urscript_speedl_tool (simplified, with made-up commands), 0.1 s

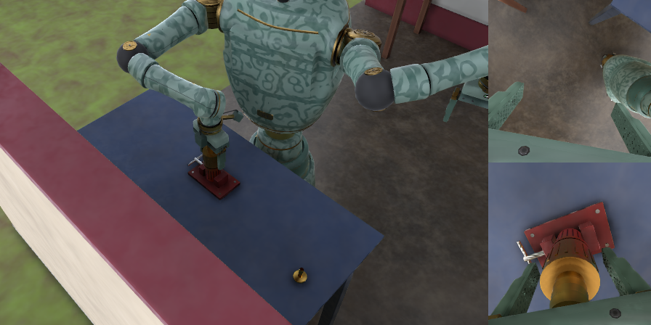R -87 991 896, 0 100 1, 63 1 -78, 78. L 576 775 815, 0 100 0, -88 0 47, 110. Base. Camera 1099, 1 75 66, 100 -1 0

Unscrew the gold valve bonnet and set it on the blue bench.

right: speedl(in_tool([-0.002, 0.002, 0.002, 0.02, -0.03, 2.04]), a=5)
right: rq_move(73)
left: speedl(in_tool([0.000, 0.000, 0.000, 0.00, 0.00, 0.00]), a=5)
left: rq_move(0)
set_base([0.000, 0.000, 0.00])
